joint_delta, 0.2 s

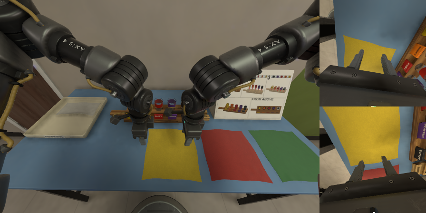R joints 123 15 -110 132 -61 16 -64, 378 -111 941, 1 0 -100, 100 -1 1, 51. L joints 122 8 -109 127 -60 18 117, 381 68 941, 0 0 -100, 100 0 0, 51. Torso joints 645. Base. Head 0 43. Camera 133 0 1346, 73 0 -68, 0 -100 0

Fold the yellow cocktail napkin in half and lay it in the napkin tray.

R476509485515499465498500 L475477493492501473509500 B500500500 E499500
